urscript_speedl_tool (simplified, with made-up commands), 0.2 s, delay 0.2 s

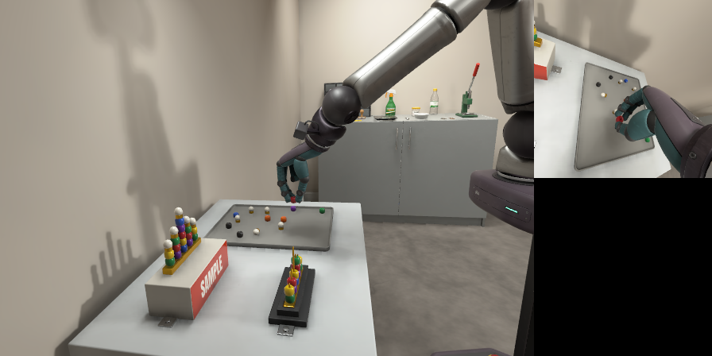R 50 259 787, 0 100 0, -75 0 66, 7, tips 14 35 124, 24 56 126, 6 57 125, -9 40 58, -21 40 53. Base. Camera 365, -1 26 97, 100 5 0

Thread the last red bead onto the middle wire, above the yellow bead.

speedl(in_tool([0.198, -0.098, -0.038, -0.01, 0.03, -0.70]), a=5)
rq_move(255)
set_thumb([0.000, 0.000, 0.000])
set_index([-0.002, -0.005, -0.002])
set_middle([0.000, 0.000, 0.000])
set_ring([-0.005, 0.004, -0.002])
set_little([-0.002, 0.004, -0.005])
set_base([0.000, 0.000, 0.00])
